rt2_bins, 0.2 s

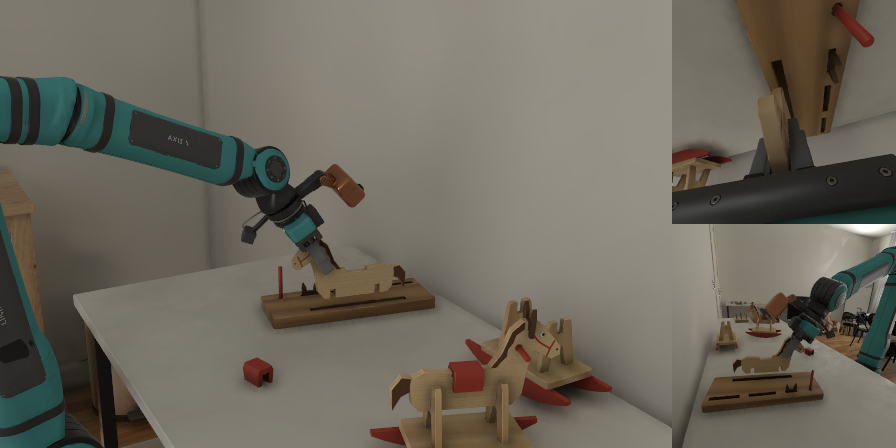R 573 -129 871, 45 -28 -85, 51 86 -1, 12. Camera -505 -1079 1410, 72 62 -30, 65 -76 0

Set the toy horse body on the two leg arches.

0 129 104 150 128 128 146 254
